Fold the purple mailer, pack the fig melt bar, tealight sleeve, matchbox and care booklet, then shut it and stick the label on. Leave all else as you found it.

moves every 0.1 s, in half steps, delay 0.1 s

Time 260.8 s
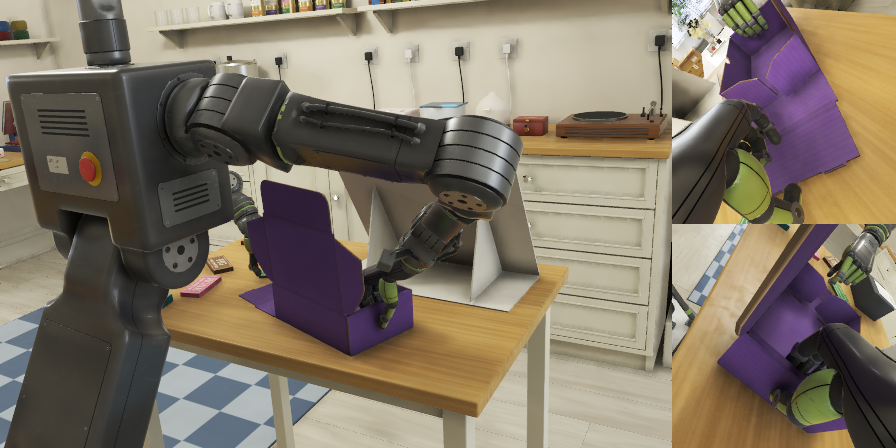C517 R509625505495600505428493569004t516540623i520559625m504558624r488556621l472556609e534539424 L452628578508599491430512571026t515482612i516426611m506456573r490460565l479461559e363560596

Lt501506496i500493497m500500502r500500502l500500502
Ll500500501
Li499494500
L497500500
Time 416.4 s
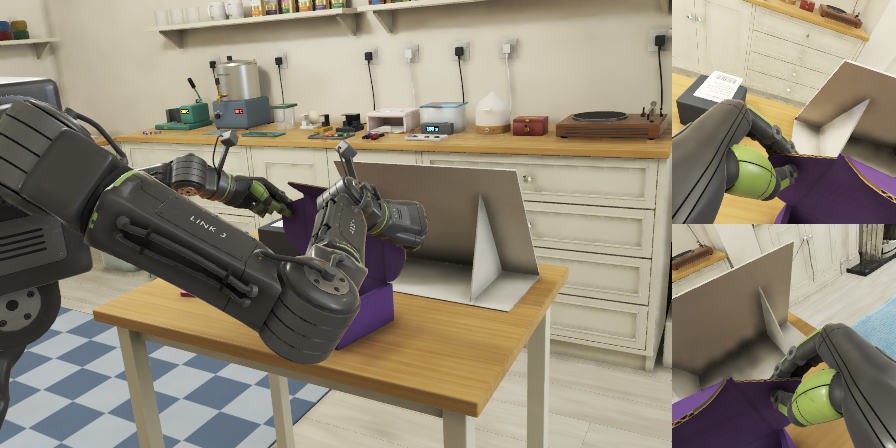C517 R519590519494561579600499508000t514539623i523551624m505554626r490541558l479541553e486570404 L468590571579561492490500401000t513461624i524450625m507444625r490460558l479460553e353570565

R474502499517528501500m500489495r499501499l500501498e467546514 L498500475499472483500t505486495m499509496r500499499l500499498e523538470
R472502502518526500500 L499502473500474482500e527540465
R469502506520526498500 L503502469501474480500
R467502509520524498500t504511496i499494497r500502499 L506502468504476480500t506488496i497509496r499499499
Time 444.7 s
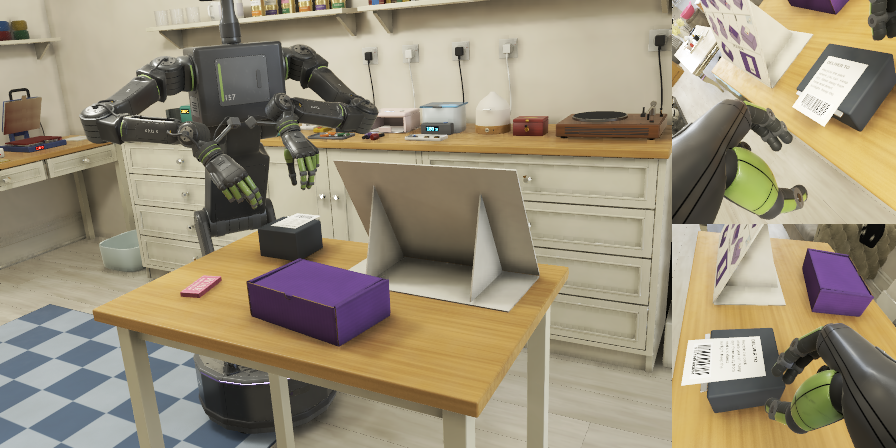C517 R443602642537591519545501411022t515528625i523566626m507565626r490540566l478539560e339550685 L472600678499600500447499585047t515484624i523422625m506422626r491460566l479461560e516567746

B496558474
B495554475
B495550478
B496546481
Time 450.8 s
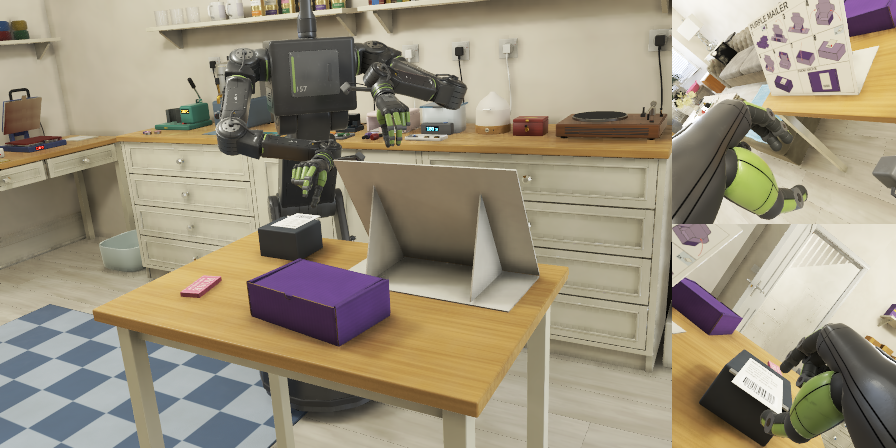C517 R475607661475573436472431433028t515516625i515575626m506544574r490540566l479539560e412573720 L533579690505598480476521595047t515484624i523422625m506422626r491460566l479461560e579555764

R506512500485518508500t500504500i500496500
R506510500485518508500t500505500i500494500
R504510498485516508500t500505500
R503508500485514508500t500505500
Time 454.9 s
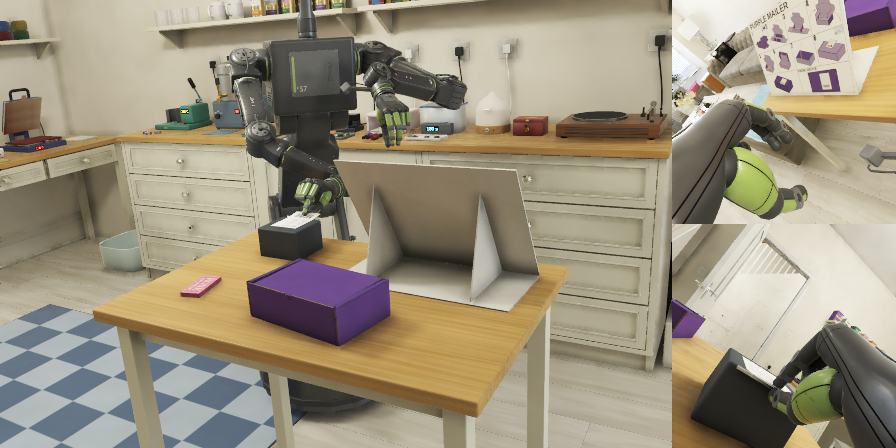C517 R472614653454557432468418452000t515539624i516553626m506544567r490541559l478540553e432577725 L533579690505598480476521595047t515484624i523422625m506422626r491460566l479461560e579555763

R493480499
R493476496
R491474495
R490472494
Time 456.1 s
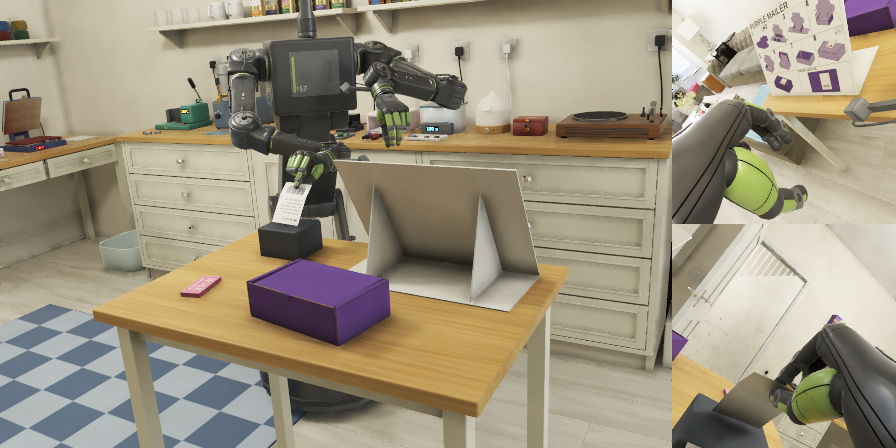C517 R469593647455557432468418452000t515539624i517551625m506545565r490541558l478541553e422568717 L533579690505598480476521595047t515484624i523422625m506422626r491460566l479461560e579555763

R491454492
R491472495
hold
hold
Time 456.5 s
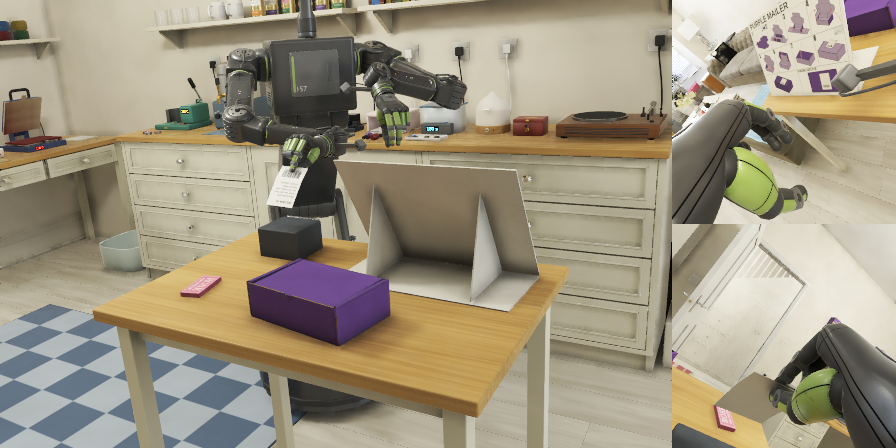C517 R467584645455557432468418452000t515539624i517551625m506545566r490541558l478541553e419563714 L533579690505598480476521595047t515484624i523422625m506422626r491460566l479461560e579554764

hold
hold
hold
R494506500
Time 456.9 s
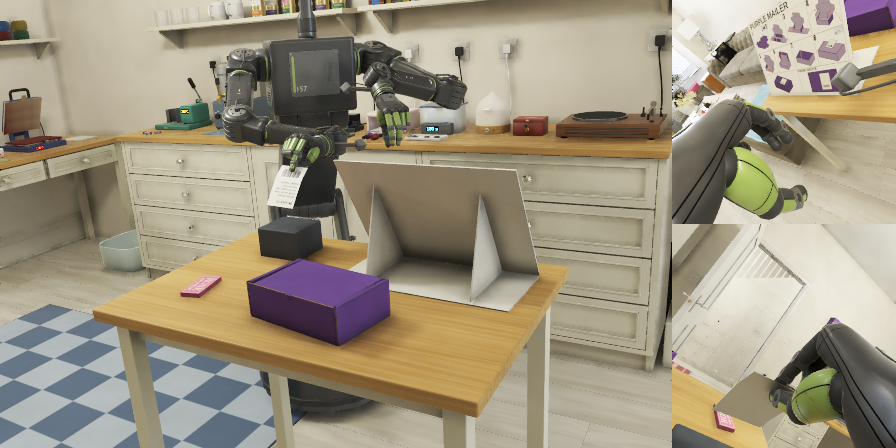C517 R467584645454557432468418452000t515539624i517551625m506545566r490541558l478541553e419563714 L533579690505598480476521595047t515484624i523422625m506422626r491460566l479461560e579554764

R493508499
hold
R494504500500498500500
hold
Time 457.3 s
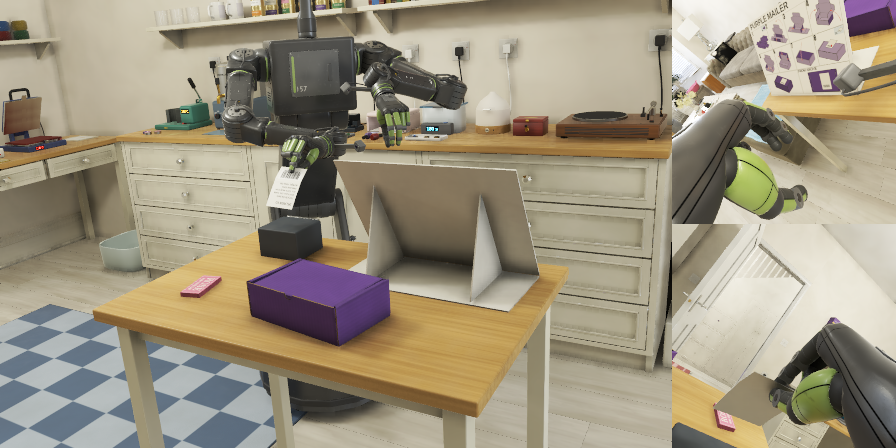C517 R467584645454557432468418452000t515539624i517551625m506545566r490541558l478541553e419563714 L533579690505598480476521595047t515484624i523422625m506422626r491460566l479461560e579554764

hold
B500499501
B500495502
B501489504
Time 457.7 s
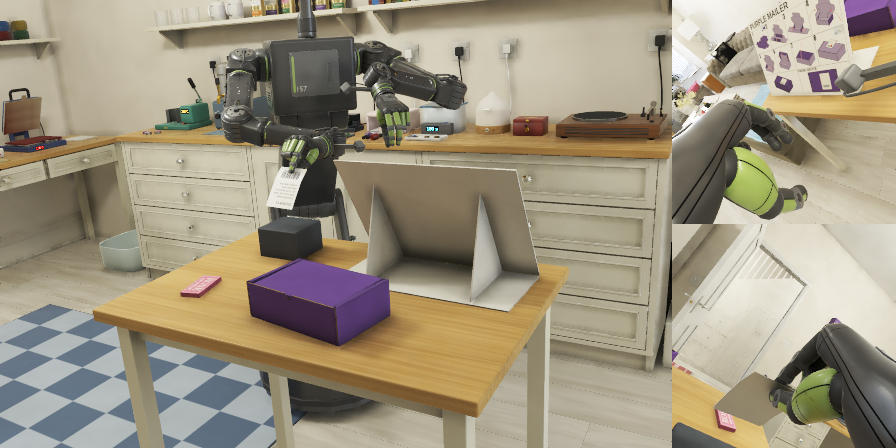C517 R467584645455557431469418452000t515539624i517551625m506545566r490541558l478541553e418563714 L533579690505598480476521595047t515484624i523422625m506422626r491460566l479461560e579554764

Rt500505498 B502482507
B503476510
B503470513
B503465515
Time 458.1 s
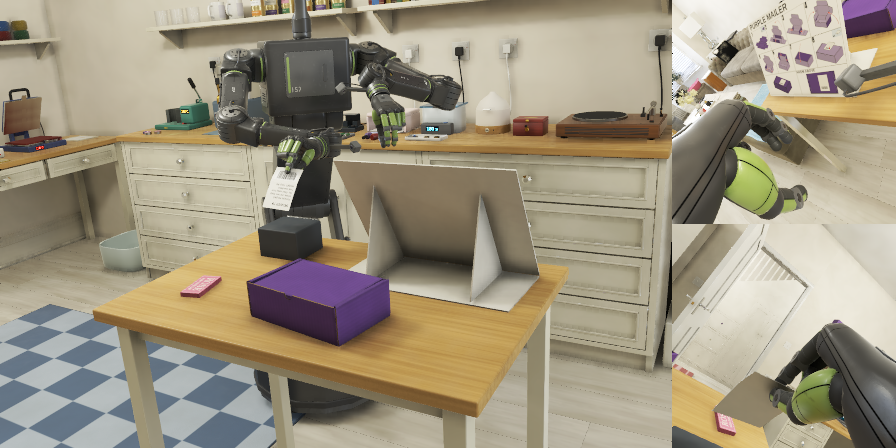C517 R463584643456557430470418452000t515540624i517551625m506545566r490541558l478541553e413563711 L529579689506598480474521594047t515484624i523422625m506422626r491460566l479461560e573554763

B504460517
B505455519
B506450521
B506445523
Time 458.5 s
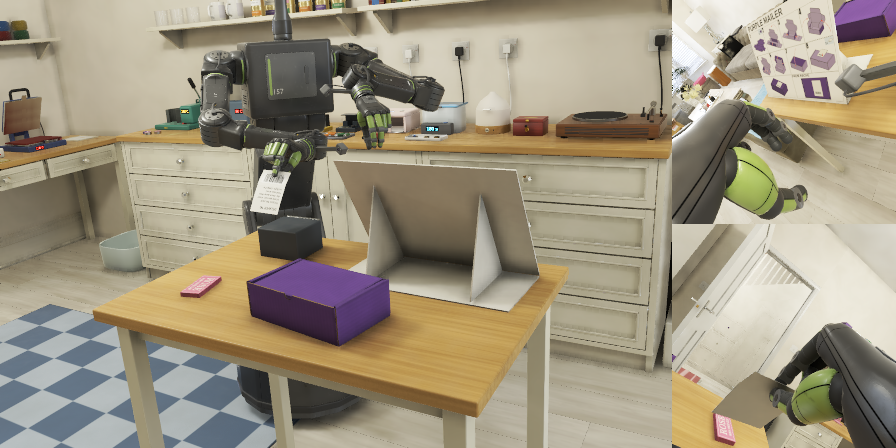C517 R456584637460557428472418450000t515540623i517551625m506545566r490541558l478541553e402564702 L519579687507598480469521593047t515484624i523422625m506422626r491460566l479461560e559554763

B507440525
B512433530
B514430535
B510430531
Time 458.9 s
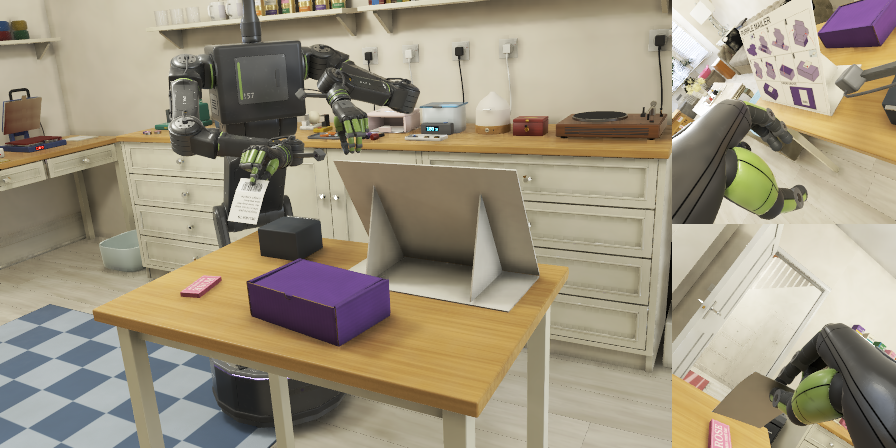C517 R443585626465558426475418448000t515540623i517551625m506545566r490541558l478541553e386564689 L503580680508598481463521591047t515484624i523422625m506422626r491460566l479461560e541554763

B506431528
B503429529
B504429529
B507429529
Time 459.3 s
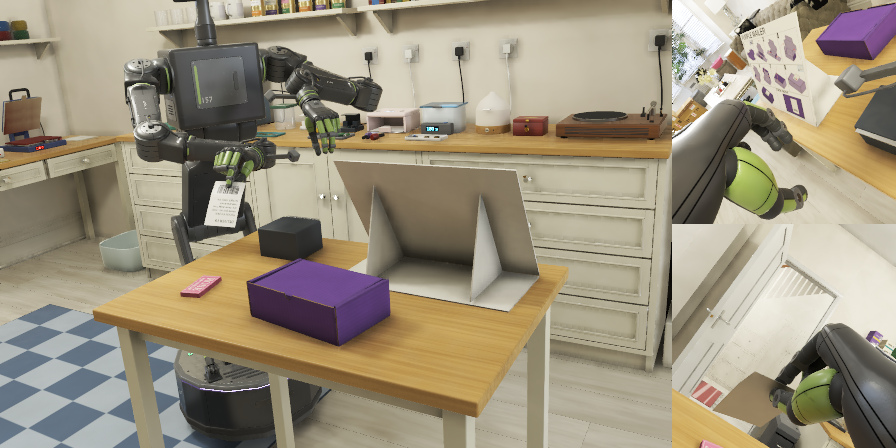C517 R430584614473557423480418446000t515540623i517551625m506545566r490541558l478541553e373564671 L483578673511598481455522587047t515484624i523422625m506422626r491460566l479461560e517554762

B509430530
R501504496 B510429530
B510430529
B509431529
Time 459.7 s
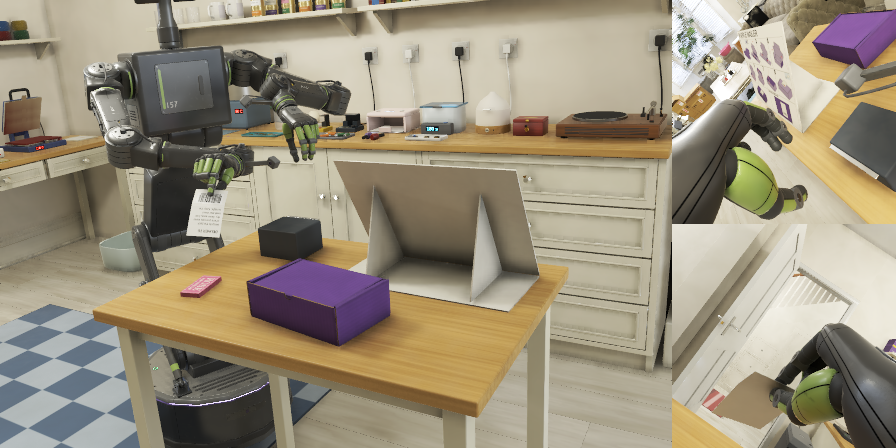C517 R422585600480557421486418444000t515540623i517551625m506545566r490541558l478541553e359564652 L470580664511598483446521582047t515484624i523422625m506422626r491460566l479461560e492555756

B508433528
B507437527
B507440525
B506443524
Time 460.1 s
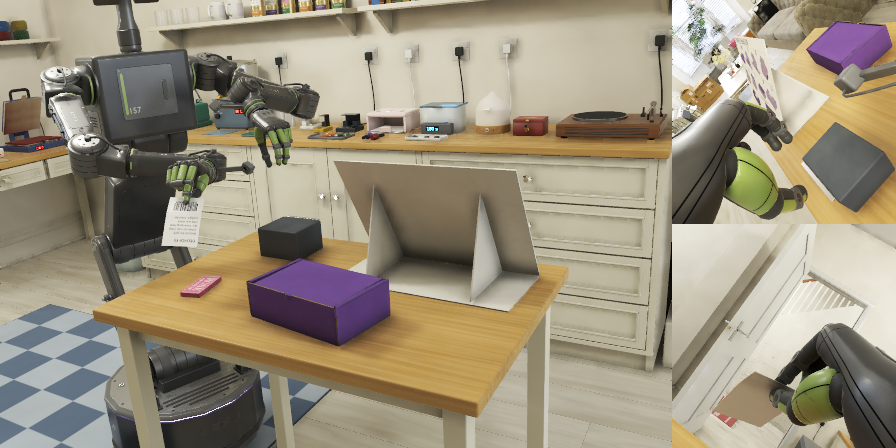C517 R411584585487557419490418443000t515540623i517551625m506545566r490541558l478541553e345564632 L454579653513598484440521577047t515484624i523422625m506422626r491460566l479461560e469555747

B506447522
B505452521
B504457518
B504462516
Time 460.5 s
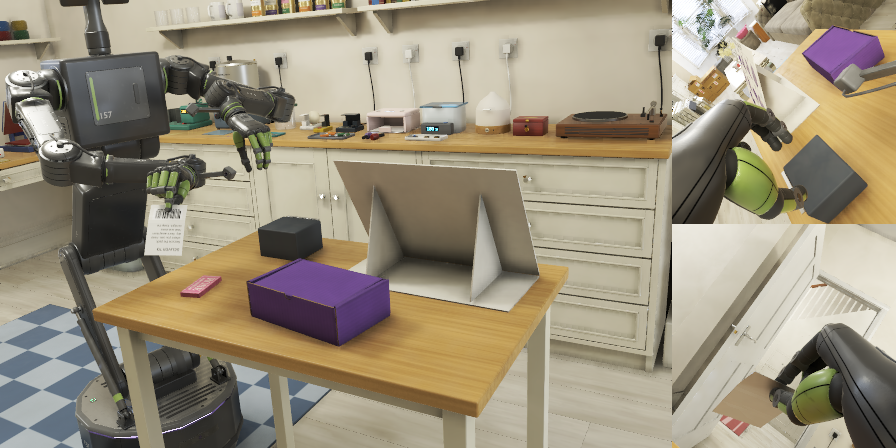C517 R405585573492557419494418443000t515540623i517551625m506545566r490541558l478541553e336564616 L443579644514598485435521573047t515484624i523422625m506422626r491460566l479461560e451555739

B504467514
B503473512
B502479509
B501486506
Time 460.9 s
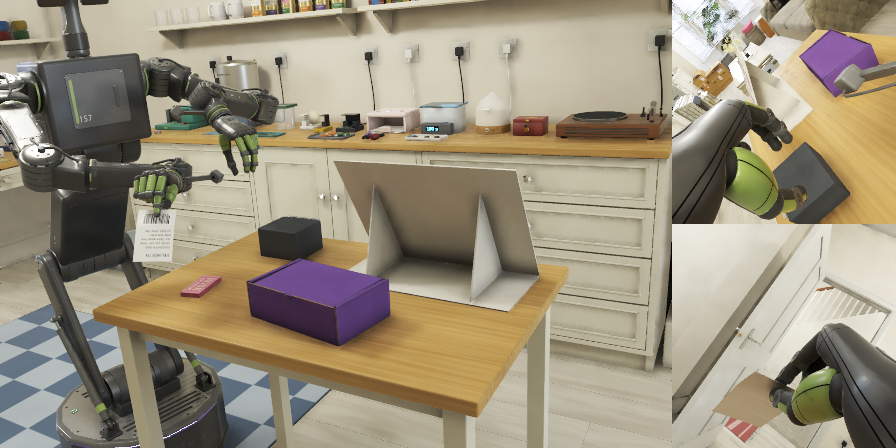C517 R401585566496557418497418443000t515540623i517551625m506545566r490541558l478541553e330564605 L436579638515598485431521570047t515484624i523422625m506422626r491460566l479461560e440555733

B500492503
B500496502
B500496503
B500493507
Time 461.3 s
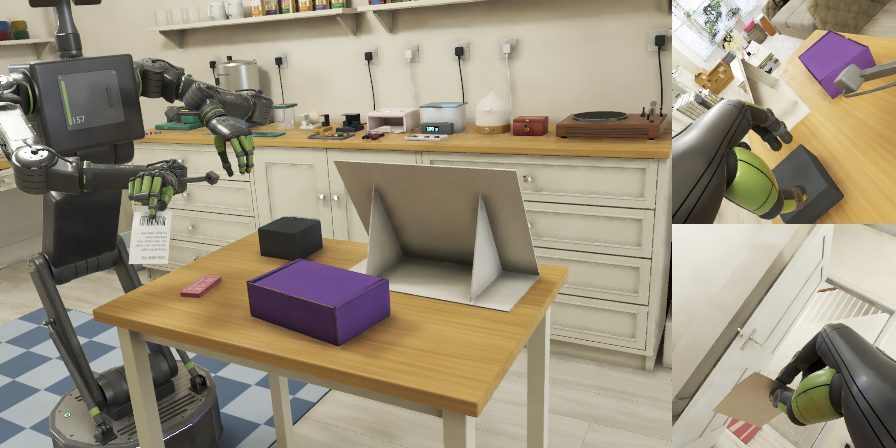C517 R400584564497557418498418443000t515540623i517551625m506545566r490541558l478541553e328564602 L434579636515598486431521569047t515484624i523422625m506422626r491460566l479461560e437555731

B500488512
B500482517
B500477522
B499472527
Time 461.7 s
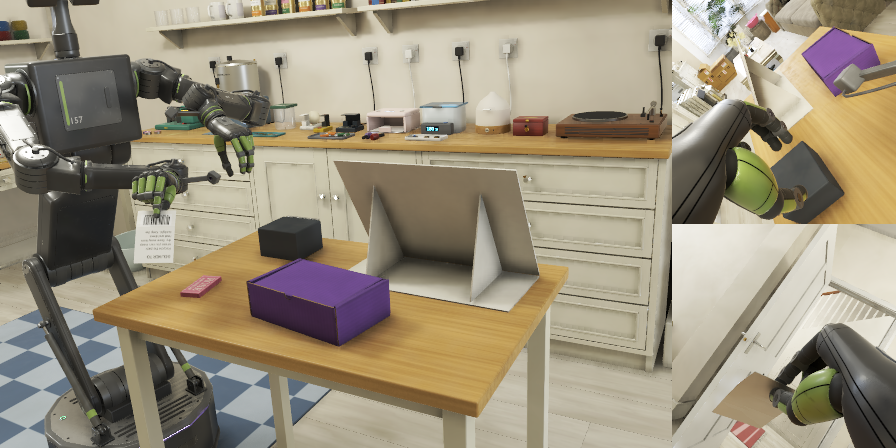C517 R402584563500557418500418443000t515540623i517551625m506545566r490541558l478541553e328564597 L433579637515598486428521566047t515484624i523422625m506422626r491460566l479461560e430555731

B499468531
B500464535
B500460538
B500456542
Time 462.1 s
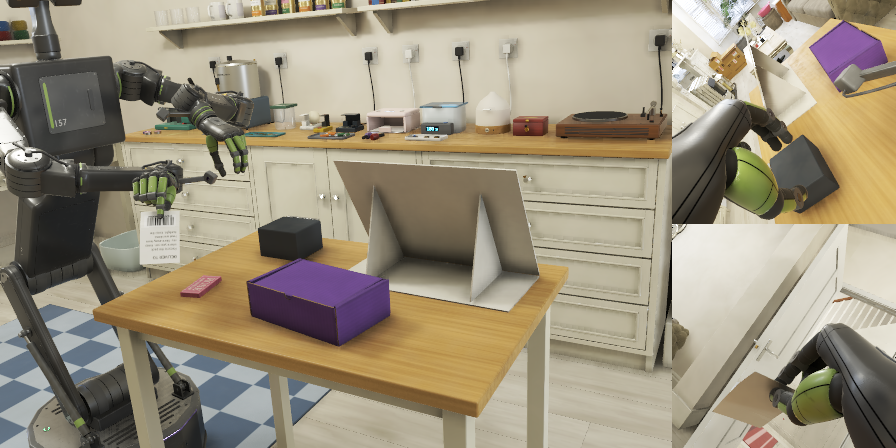C517 R405584562507557418505418443000t515540623i517551625m506545566r490541558l478541553e328564590 L429579638517598487422521560047t515484624i523422625m506422626r491460566l479461560e420555732

B501452546
B501449550
B501445553
B501442556
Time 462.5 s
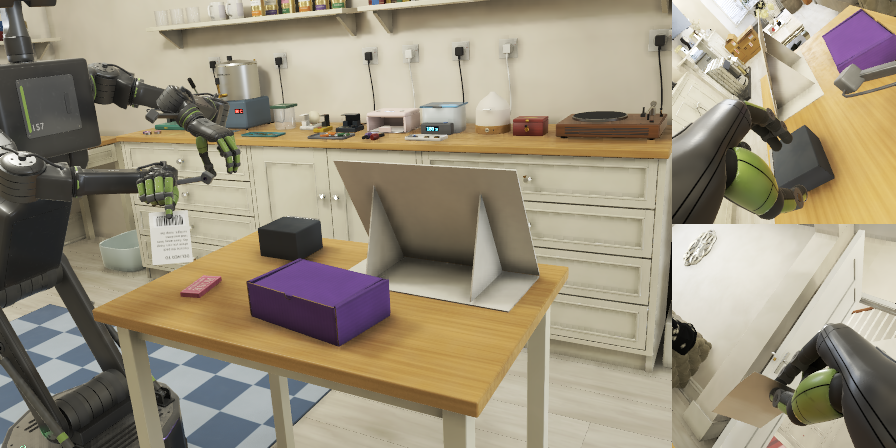C517 R410584560518557420513418444000t515540623i517551625m506545566r490541558l478541553e330564578 L423579639518598490415521548047t515484624i523422625m506422626r491460566l479461560e401555731

B501439559
B501438561
B501435562
B502433564
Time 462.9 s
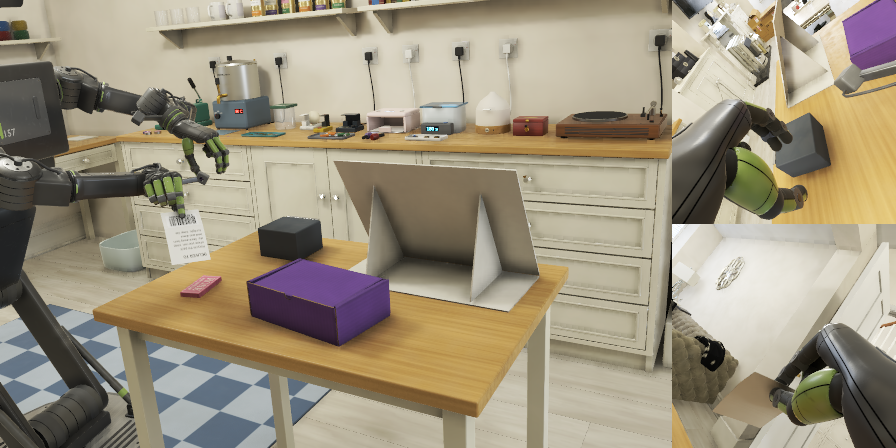C517 R416584559532557425523418447000t515540623i517551625m506545566r490541558l478541553e335564562 L415579639520598493408521532047t515484624i523422625m506422626r491460566l479461560e377555726

B502432566
B502431567
B502430568
B502429569
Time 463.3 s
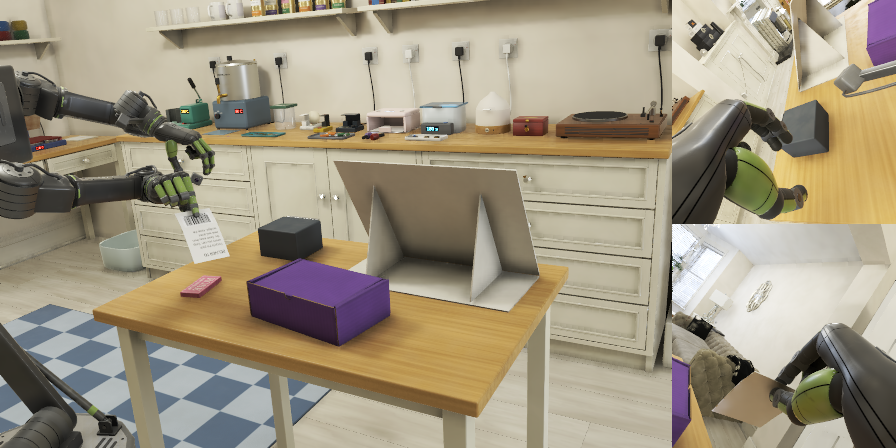C517 R422584558547557433532418453000t515540623i517551625m506545566r490541558l478541553e343564547 L405579636521598498403521514047t515484624i523422625m506422626r491460566l479461560e352555715

B502428569
B502429568
B503430568
B502431568
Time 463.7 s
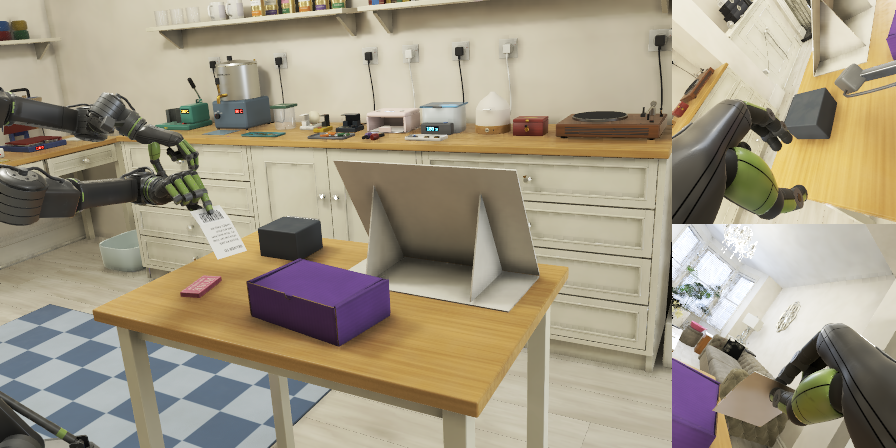C517 R430584560560557444542418461000t515540623i517551625m506545566r490541558l478541553e355563536 L398579634521598502402521493047t515484624i523422625m506422626r491460566l479461560e327554700

B502432568
B502434564
B501436562
B501438559
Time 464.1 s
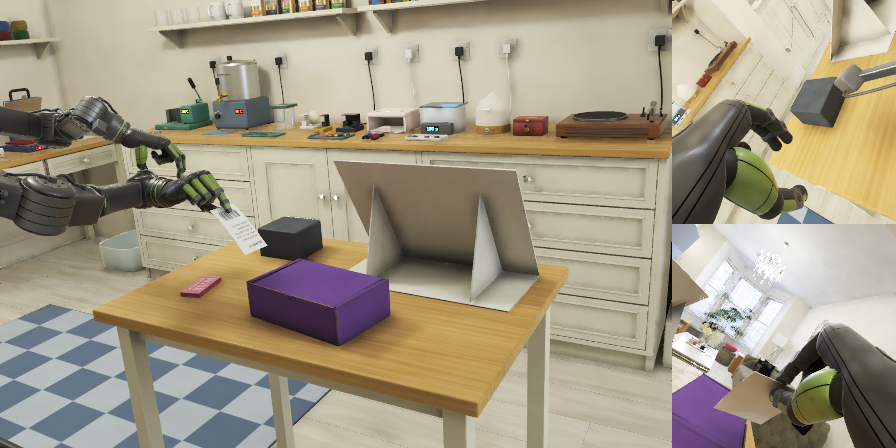C517 R437584563570557457548418470000t515540623i517551625m506545566r490541558l478541553e369563525 L390579628521598506406522473047t515484624i523422625m506422626r491460566l479461560e305554681

B501440557
B502442555
B502444553
B501449549
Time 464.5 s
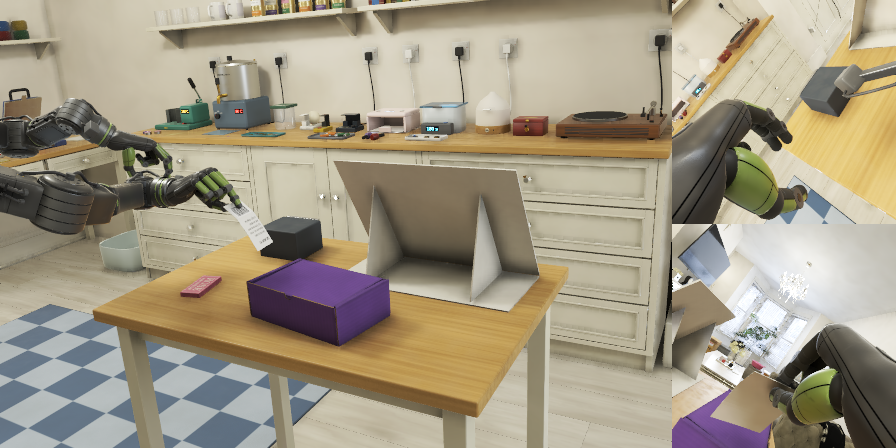C517 R443584566576558470553418479000t515540623i517551625m506545566r490541558l478541553e382563516 L386579622519598510412521457047t515484624i523422625m506422626r491460566l479461560e296554658

B500453546
B499457542
B499461538
B500465534
